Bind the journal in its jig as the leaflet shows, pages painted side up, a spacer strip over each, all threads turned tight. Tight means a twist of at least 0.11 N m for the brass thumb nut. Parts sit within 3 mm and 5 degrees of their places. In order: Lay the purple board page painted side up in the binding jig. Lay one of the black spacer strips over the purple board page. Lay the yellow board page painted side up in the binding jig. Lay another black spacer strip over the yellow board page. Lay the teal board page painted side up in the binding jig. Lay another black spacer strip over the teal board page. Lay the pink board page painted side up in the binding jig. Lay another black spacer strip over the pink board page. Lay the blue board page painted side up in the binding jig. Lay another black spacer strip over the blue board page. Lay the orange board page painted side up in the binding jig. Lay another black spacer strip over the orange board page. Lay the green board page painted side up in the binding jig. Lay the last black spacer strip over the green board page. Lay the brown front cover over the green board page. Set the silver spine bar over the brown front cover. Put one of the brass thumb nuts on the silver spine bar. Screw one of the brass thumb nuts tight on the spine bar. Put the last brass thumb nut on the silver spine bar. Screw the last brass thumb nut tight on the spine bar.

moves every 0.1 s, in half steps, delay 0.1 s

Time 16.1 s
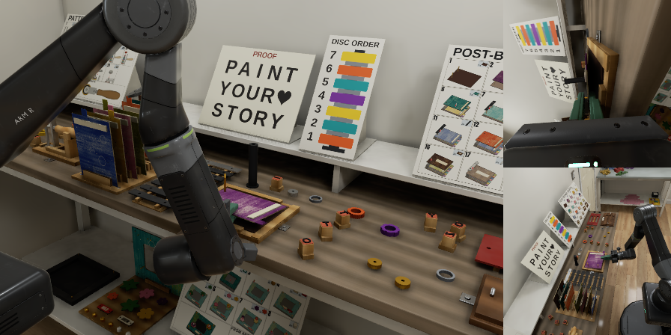C522 R497610460531510595497599490006e472509401

hold
hold
R498498500500500500500
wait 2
R493498486
R486494469500500500520
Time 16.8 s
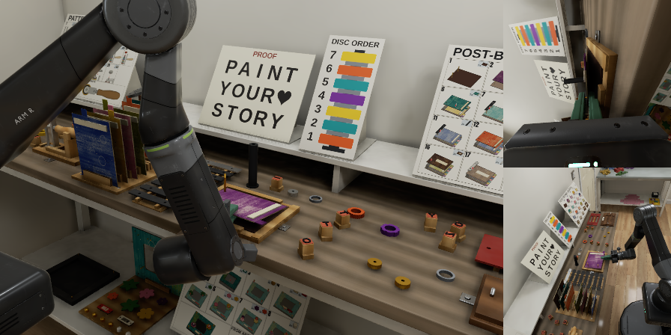C522 R496610460531511595497599490006e473510401

R480478459499494496500
R475460460496488489500
R471430474490476480500
R465410491486462471500
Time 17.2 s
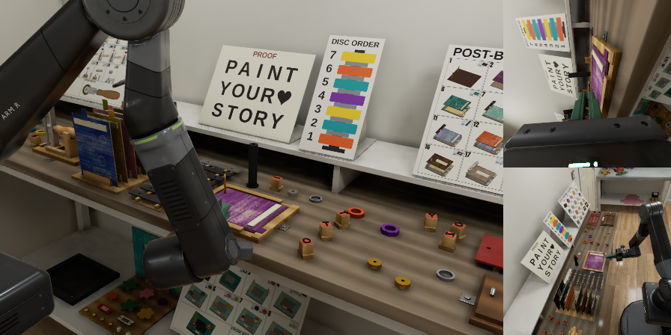C522 R492604451525511596503599488006e469505394

R457420510483456464500
R454444523481454461500
R453468531481452461500
R450486535481452461500
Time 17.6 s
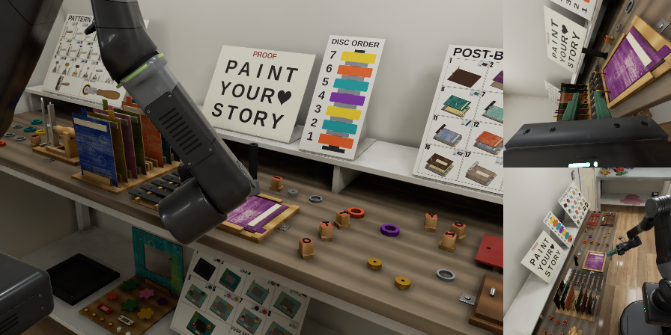C522 R483589454497522598535592481026e454488399

R450494537481452461500
R450496537481452461500
R450496535483452462500
R452496533483454462500
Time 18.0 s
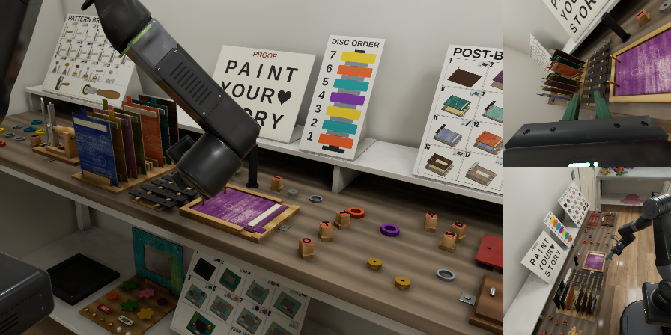C522 R472588462472540587566574488026e446481409

R454496534481454461500
R455496532481452461500
R455496532481452461500
R457496530481454461500
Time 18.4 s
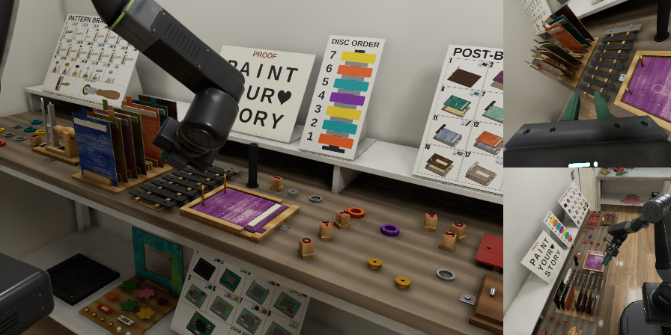C522 R463587469458561567586551507026e434476419

R459498528481454461500
R462502527481454463500
R466510526481454461500
R471516523481454461500
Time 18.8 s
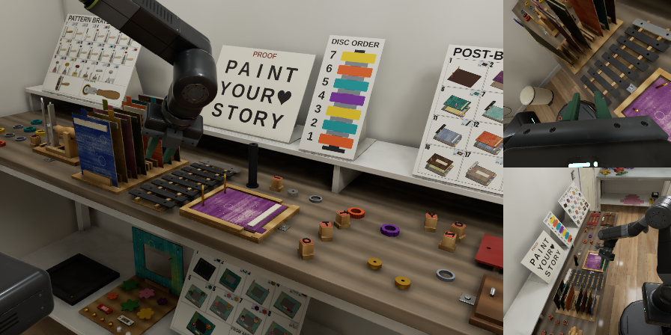C522 R454587475459581542590528534026e421471426

R478526518481454461500
R483536513483454462500
R488546510483454462500
R494552509483456462500
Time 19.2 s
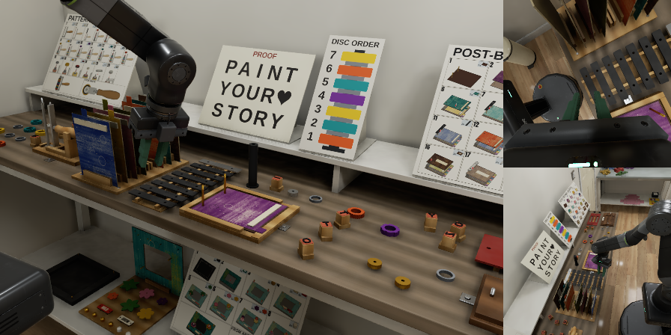C522 R450594479475595517578509562026e412470433

R497550505484460466500
R497542504486466471500
R498530502490476480500
R498518502495486487500
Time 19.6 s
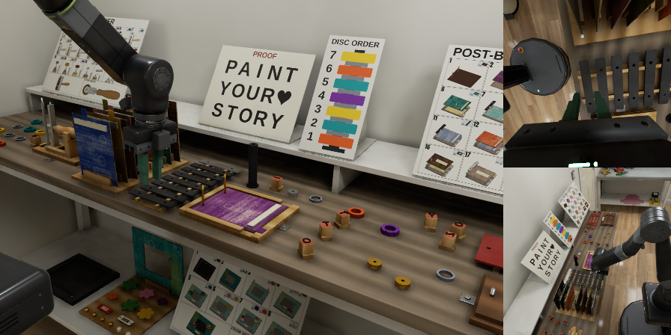C522 R449605481496600502558501581026e409472442

hold
hold
R500500498500500500500
hold
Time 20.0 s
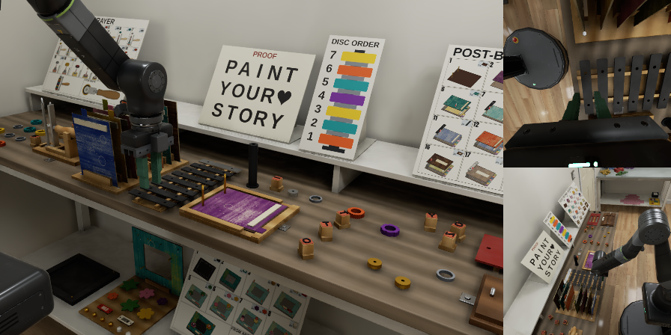C522 R449606481500600500555500584026e408473444

hold
hold
hold
hold
hold
R498498498
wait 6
R498508498
R498520498
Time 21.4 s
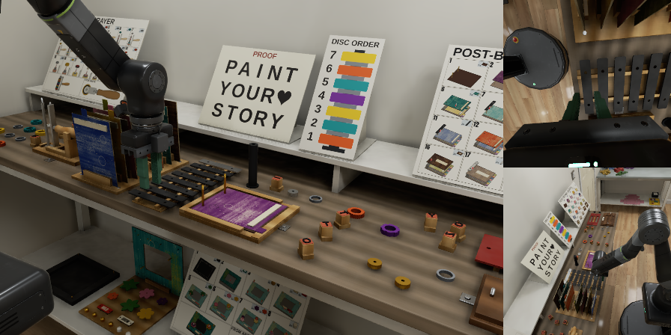C522 R450606481500600500555500584026e408473444

R498532498
R500536500
R498528498
R498516498
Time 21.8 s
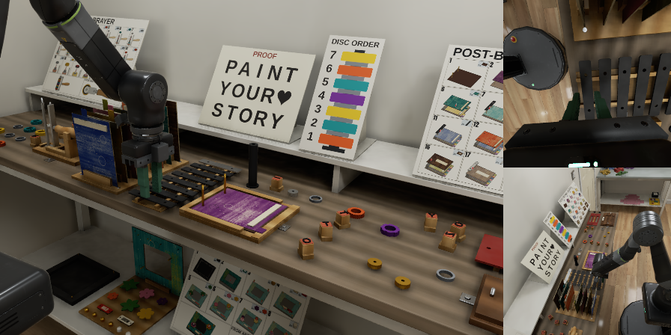C522 R450613481500600500555500584026e411476449

R498508498
R498502500500500500474
hold
hold
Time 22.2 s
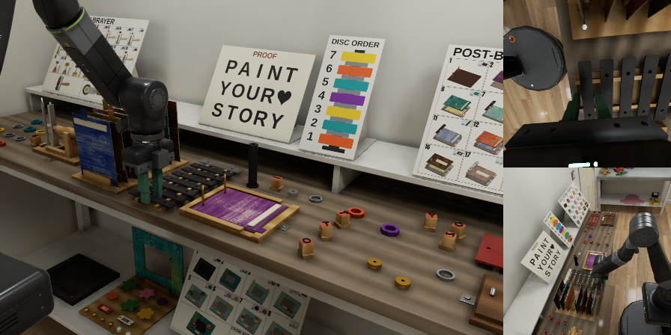C522 R449615481500600500555500584026e412478451

R500498498
hold
hold
hold
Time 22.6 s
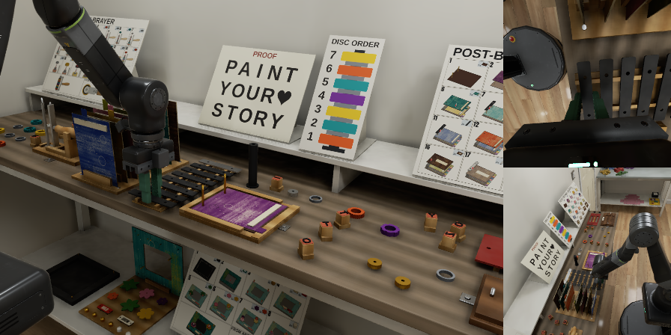C522 R450615481500600500555500584021e412478451

R498482498
R500466498500498500500
R514454501500482500500
R530450504500462500500
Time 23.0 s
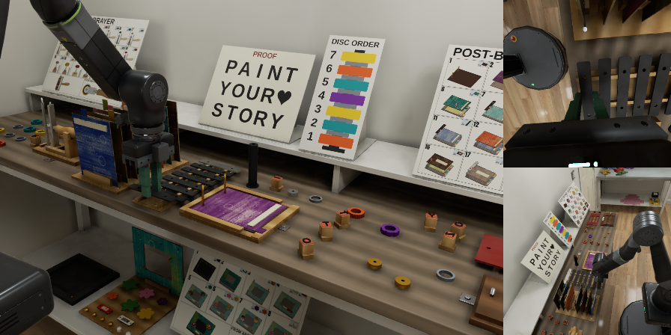C522 R450610481500600500552500585021e411476448

R540454506500450500500
R544462507500444500500
R546470505500440500500
R546474505500440500500
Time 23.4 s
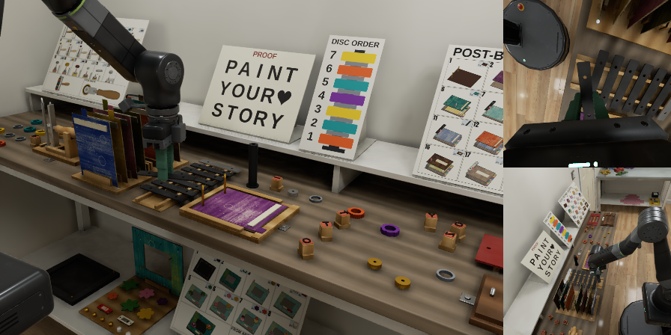C522 R459601482500600500516500599021e411473443

R544478505500440500500
R540486504500440500500
R538496504500438498500
R538504504500438498500
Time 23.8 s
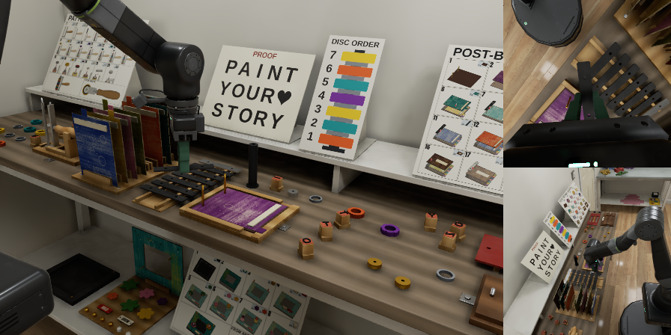C522 R469597484500600500470500595021e415475443

R536508501500440500500
R535512501500442500500
R531512500500446498500
R524510501500454498500
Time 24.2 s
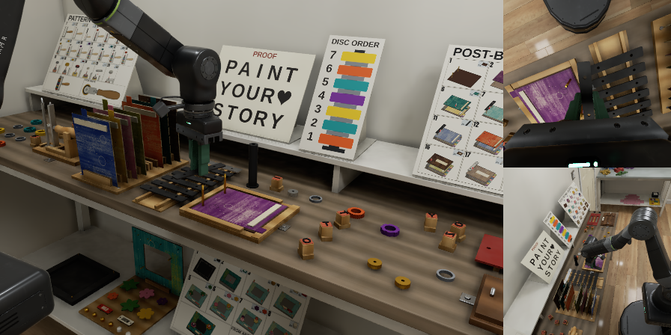C522 R477600484500600500431500572021e421478445

R516506499500468500500
R510504500500480500500
hold
hold
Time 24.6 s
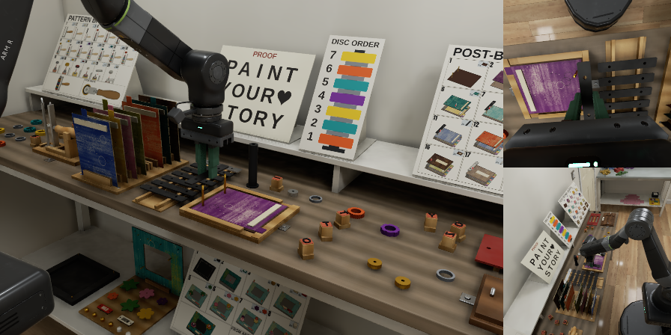C522 R481601485500600500417500555021e424480447

hold
hold
R498498498500498500500
hold
hold
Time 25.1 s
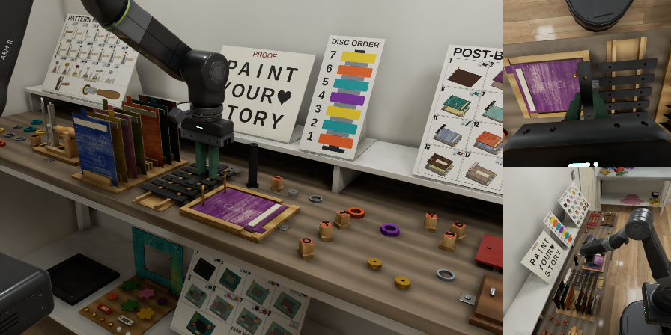C522 R481601484500600500416500554021e424480447

hold
R508500491
R517502485
R517504485
R512508490
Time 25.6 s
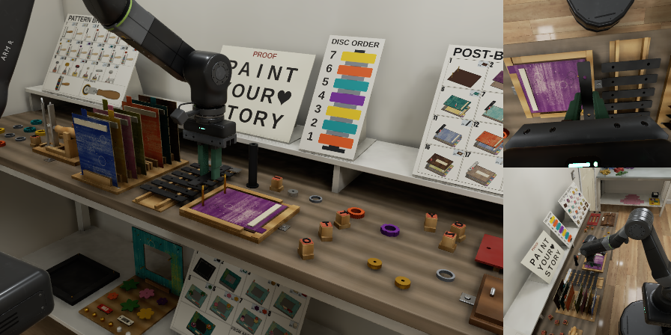C522 R483602483500600500416500554021e425480446

R505510495
R498508498
hold
hold
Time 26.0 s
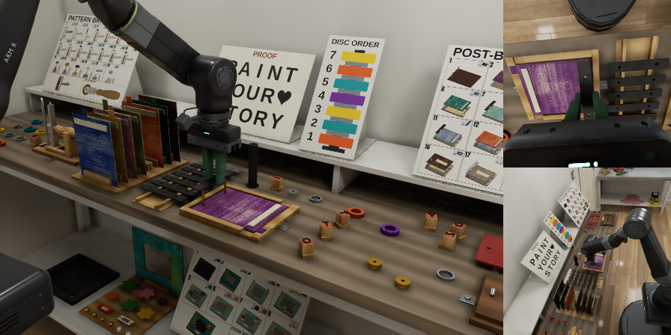C522 R485604482500600500416500554021e427482447

R498498498
hold
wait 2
R498510500
R498522500
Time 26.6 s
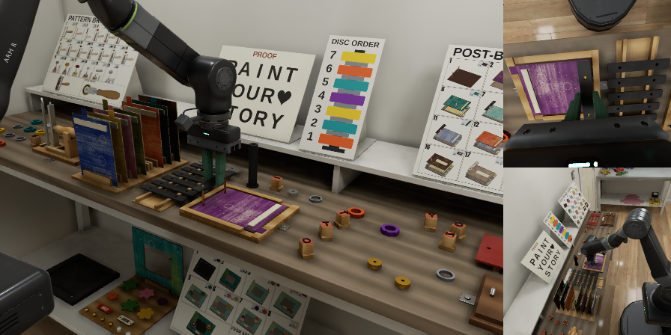C522 R485604482500600500416500554021e427482447

R498534500
R498538500502500498500
R498532498
R498520498500500500510
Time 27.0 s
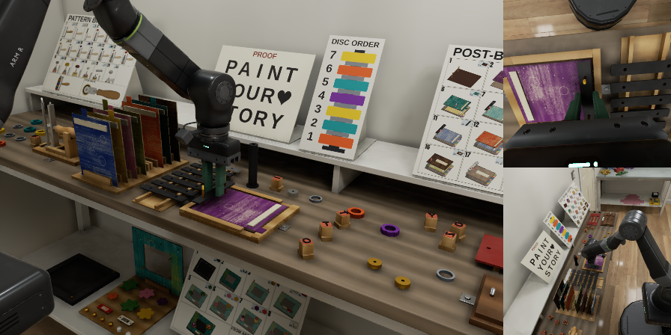C522 R485612482500600500416500554021e430485449

R498510500500500500506
hold
hold
hold
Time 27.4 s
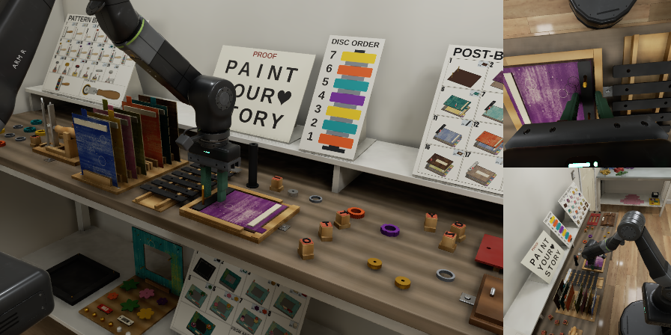C522 R485614482500600500416500554031e431486450

hold
hold
hold
R498484500
R498464500
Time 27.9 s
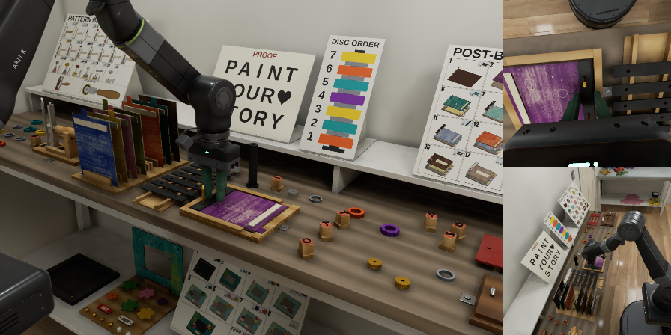C522 R485614482500600500416500554027e431486450

R494432499500502500500
R488414500501508504500
R468428506500522518500
R447456510499536533500
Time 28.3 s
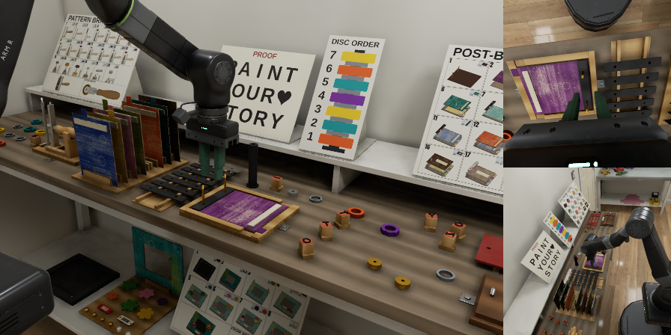C522 R483599482497600501419497559027e425480445

R438470514498544538500
R436474515498546538500
R436474515500546539500
R436474515500548541500
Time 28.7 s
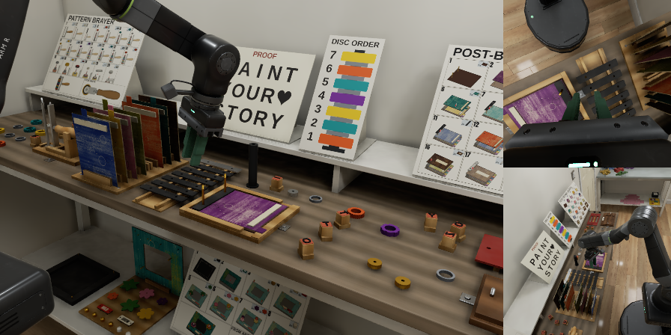C522 R469592485471596506446479581027e424479443

R436474515500548541500
R437474518500546541500
R439474518500546541500
R443476517500546541500
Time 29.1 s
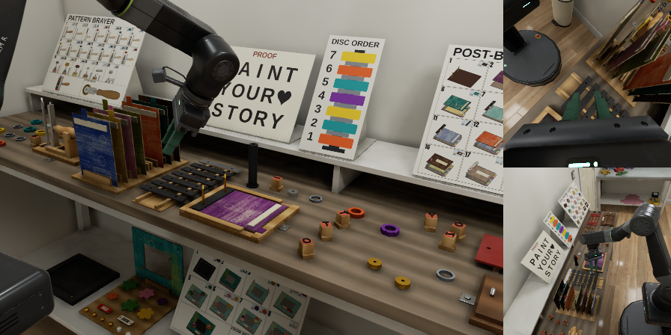C522 R456586489448583520486469594027e425477440

R447482518500546539500
R454490517500546539500
R460498516500546539500
R464504517500548541500
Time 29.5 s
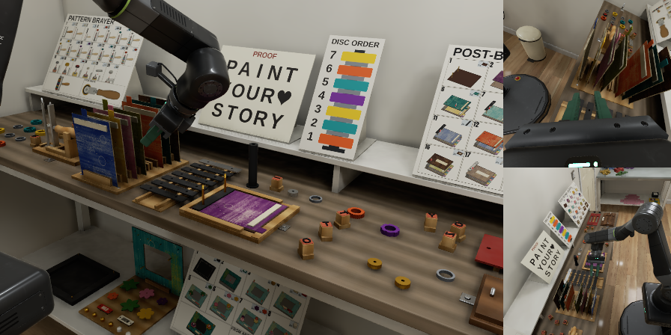C522 R445583493437566540527471592027e425476437

R466510516500548541500
R470512516500546539500
R475510513499540533500
R480508510500534529500
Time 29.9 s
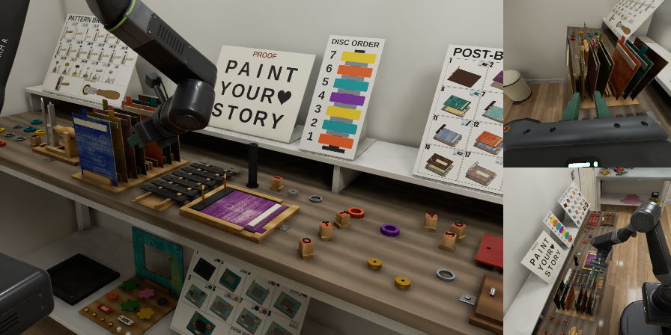C522 R439585497438548562564485575027e429478436

R484506507500526520500
R491504504500516512500
R494500501501506506500
hold
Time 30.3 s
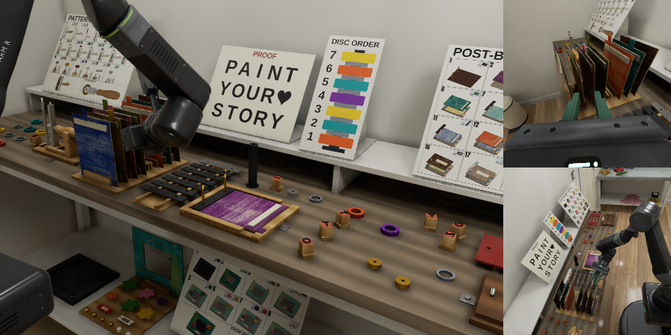C522 R436587499443540572577495563027e431479436

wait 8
R496500499
hold
R498498500
R498498500
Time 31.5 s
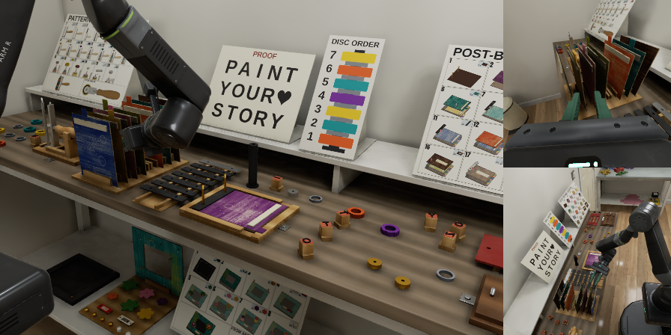C522 R436587499443539572577495563027e432479436

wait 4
R493502503502492502493
R486504507505484505500
R477510514508472510500
R468514518512462513500
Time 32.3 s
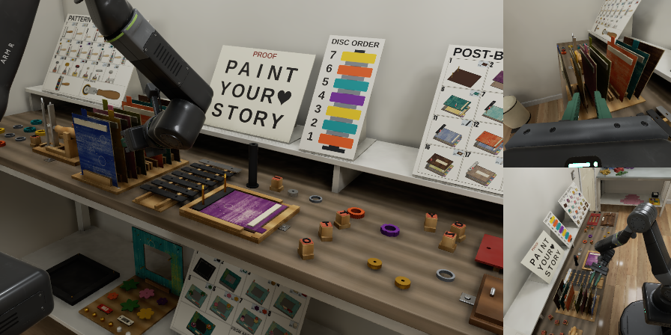C522 R435587500438537569573495568027e433481438

R465514523510466512500
R463512523507478507500
R468508518504488503500
R477504512
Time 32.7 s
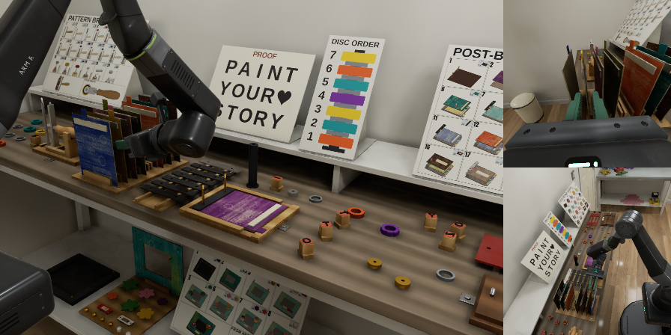C522 R428590505421527555556495583020e438490449

R489502506
R496500501500502500480
hold
R498498498
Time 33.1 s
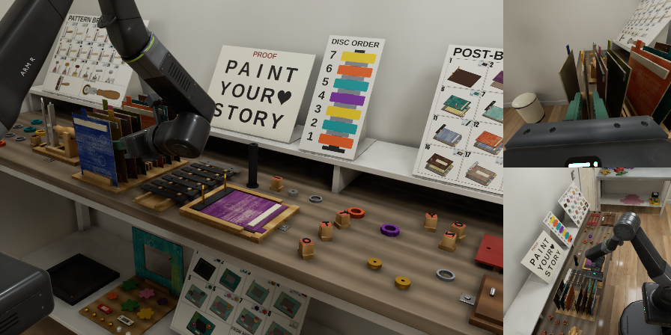C522 R425591507420526554555496584020e437491451

hold
hold
hold
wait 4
R508490491
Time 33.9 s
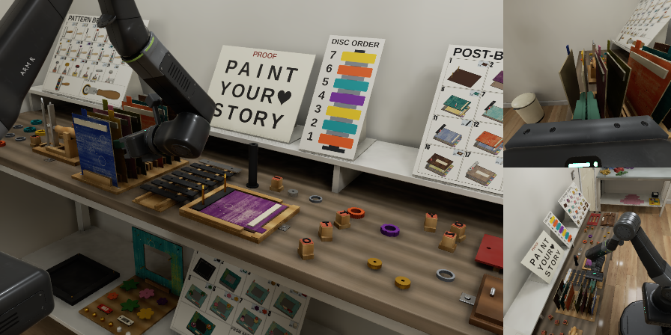C522 R425591507420526554555495583001e437491451

R524480482
R548470467499502504500
R571464453500504508500
R585462444500506510500
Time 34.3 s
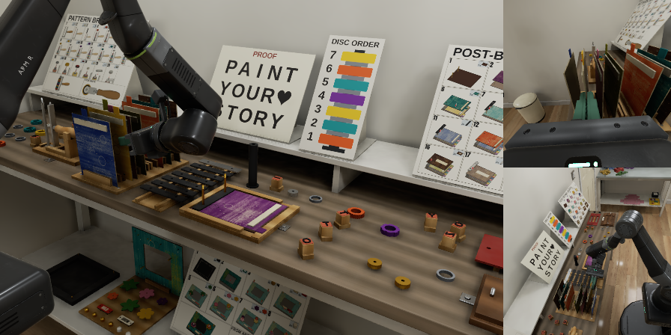C522 R431587503420526554555496583001e439489447

R590462441497508514500
R588466438495516524500
R582472439494522531500
R566482446492528539500
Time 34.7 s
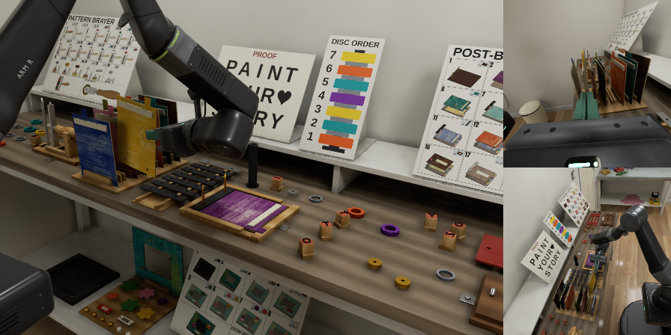C522 R450579490422517560562505578001e448490436

R550492457491530545500
R538500463490532549500
R534502464490534549500
R533504466490534547500
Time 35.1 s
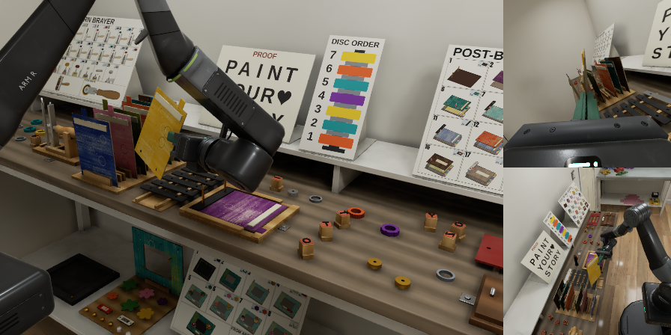C522 R463577480435498576571533562001e457495425

R532504466490534547500
R534506464490534549500
R534506462490534549500
R534508462490534547500
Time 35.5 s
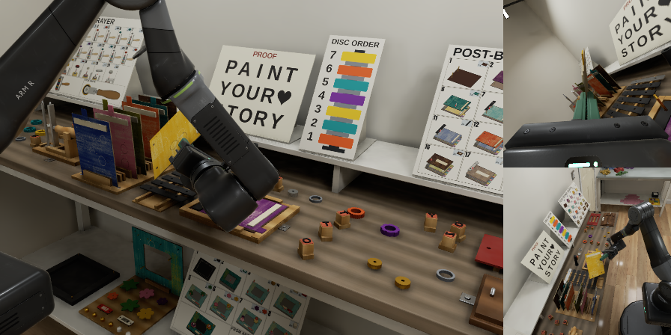C522 R471579472461485591567563539001e463498415

R536508464490532547500
R536510463490532547500
R536512463490534547500
R536514463490534549500
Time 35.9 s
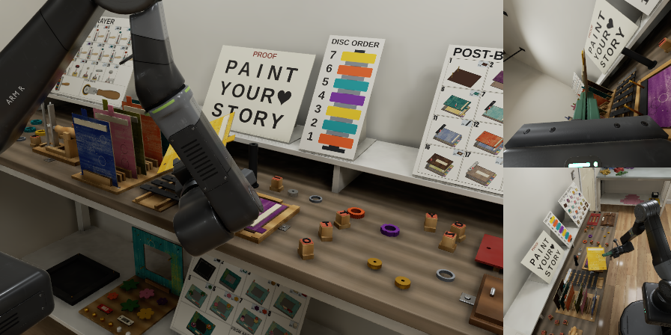C522 R480581464491483598546587519001e464498404

R539522469490532547500
R544540483489530543500
R549558500490526539500
R542562513494520527500
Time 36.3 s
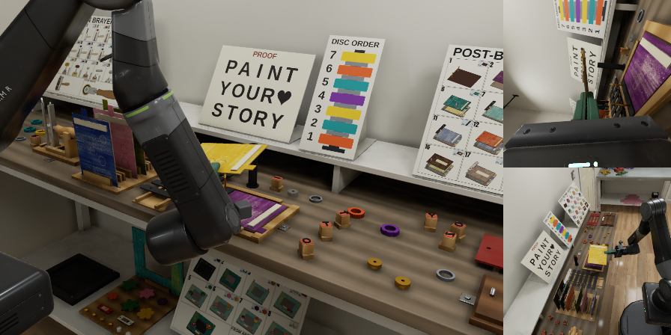C522 R489587457520493598515599504001e463497398

R531558517497512516500
R518544512496506507500
R505526505
R498512502
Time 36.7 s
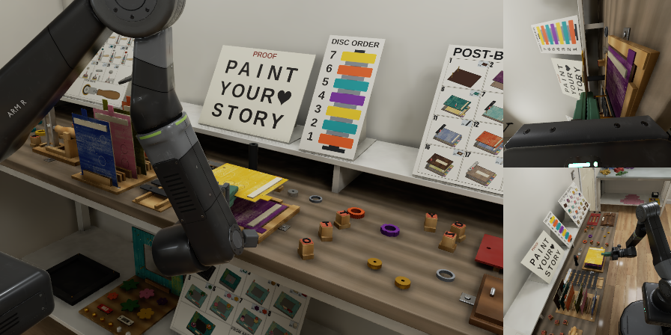C522 R497599460531500595500600500001e470505400

hold
hold
hold
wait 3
R498504500
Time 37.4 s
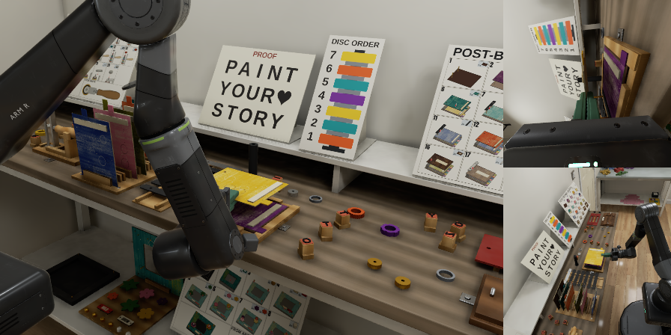C522 R497601460531500595500600500001e471507400

R498508500
R500510500
R498508500
R498504500
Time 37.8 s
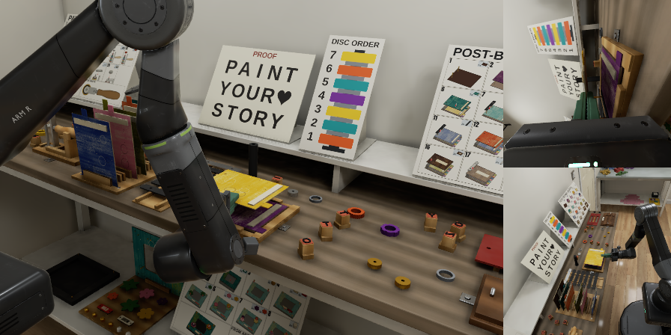C522 R497603460531500595500600500001e472508400

hold
hold
R498514500496500501500
R498528500491500502500
R498532500489500504500
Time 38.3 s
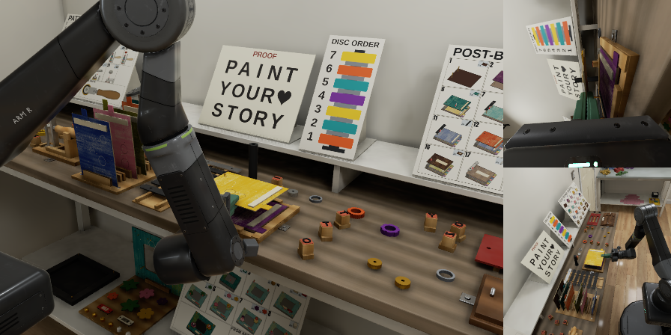C522 R497604460531501595500600499001e472509400

R498532500487500502510
R498524500488500500505
hold
hold
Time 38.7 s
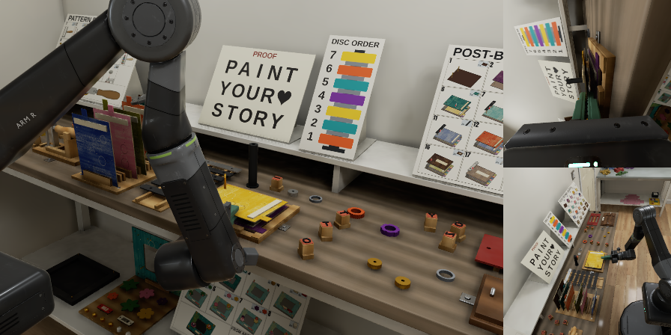C522 R497609460530506595497600495009e474512400

hold
hold
hold
hold
R493500484
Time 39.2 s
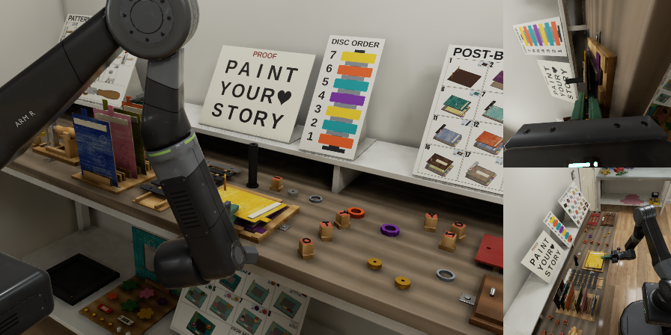C522 R497610460530508595498600493006e473511400

R488496469498500500520
R480482457497496495500
R474462456496488489500
R469430471492476480500
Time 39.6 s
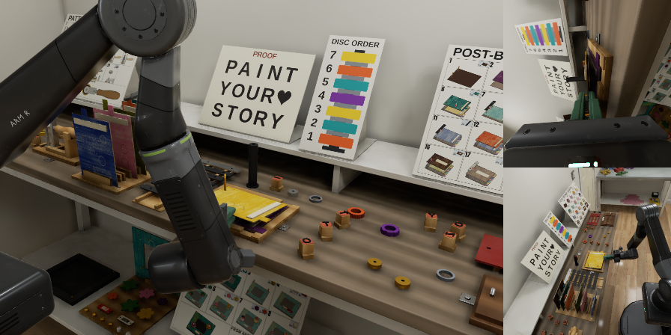C522 R495608454530509595499600491007e472509395

R465408493486464471500
R461418512483456464500
R458442526481454461500
R454468535481454461500
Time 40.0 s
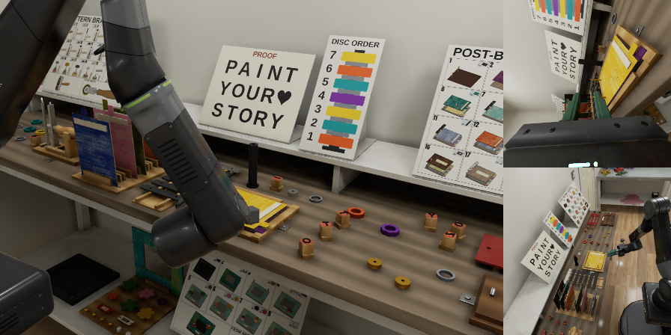C522 R487592451508514599523596485026e459492396

R453486541482452460500
R454494544481452461500
R454494544481454461500
R455496542481454461500
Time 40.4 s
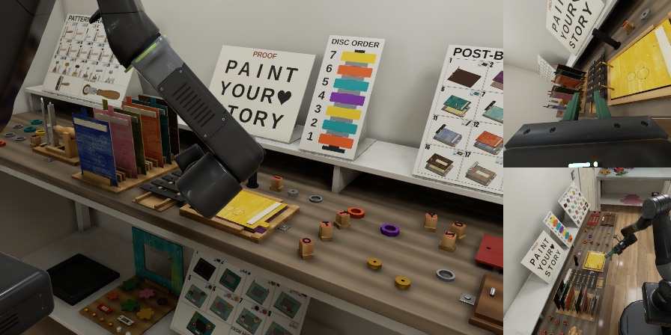C522 R478588460479530593555582486026e449484407

R455496540481454461500
R457496540481454461500
R457496538481452461500
R459498539481452461500
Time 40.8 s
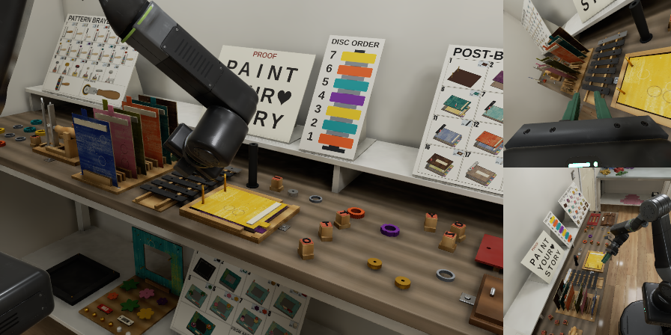C522 R468587469461551576580560500026e439478417

R462498537482454460500
R464498536482454460500
R465500534481454461500
R469508532481456461500
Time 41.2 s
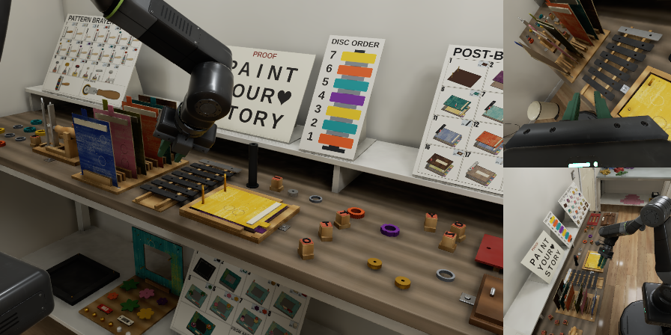C522 R460587477457574552590536524026e426473426

R476518530481456461500
R481528523481454461500
R488536520481454461500
R492546517481454461500
